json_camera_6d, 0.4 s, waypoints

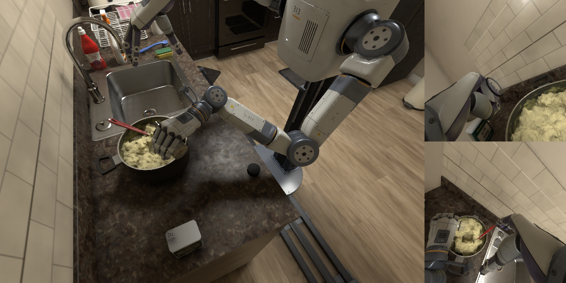R -142 -220 509, 2 61 79, -92 32 -23, 96, tips 15 -12 123, 21 106 124, 4 106 125, -13 107 122, -28 104 102. L -152 27 574, -49 83 27, 46 -2 89, 0, tips 15 -38 120, 21 -54 123, 4 -47 121, -12 -52 122, -27 -61 108. Camera 648, -2 -61 -79
{"right": {"position": [-0.142, -0.220, 0.509], "rotation": [0.393, 0.723, -0.568, -0.919, 0.322, -0.226], "gripper": 0.096, "thumb": [0.015, -0.012, 0.123], "index": [0.021, 0.106, 0.124], "middle": [0.004, 0.106, 0.125], "ring": [-0.013, 0.107, 0.122], "little": [-0.028, 0.104, 0.102]}, "left": {"position": [-0.152, 0.027, 0.574], "rotation": [-0.738, -0.564, 0.372, 0.459, -0.016, 0.888], "gripper": 0.000, "thumb": [0.015, -0.038, 0.120], "index": [0.021, -0.054, 0.123], "middle": [0.004, -0.047, 0.121], "ring": [-0.012, -0.052, 0.122], "little": [-0.027, -0.061, 0.108]}}

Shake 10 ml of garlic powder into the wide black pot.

{"right": {"position": [-0.141, -0.220, 0.508], "rotation": [0.393, 0.723, -0.568, -0.919, 0.322, -0.226], "gripper": 0.096, "thumb": [0.015, -0.012, 0.123], "index": [0.021, 0.106, 0.124], "middle": [0.004, 0.106, 0.125], "ring": [-0.013, 0.107, 0.122], "little": [-0.028, 0.104, 0.102]}, "left": {"position": [-0.153, 0.027, 0.576], "rotation": [-0.711, -0.349, 0.611, 0.617, 0.107, 0.780], "gripper": 0.000, "thumb": [0.015, -0.058, 0.113], "index": [0.020, -0.043, 0.119], "middle": [0.004, -0.046, 0.120], "ring": [-0.012, -0.052, 0.122], "little": [-0.026, -0.058, 0.107]}}
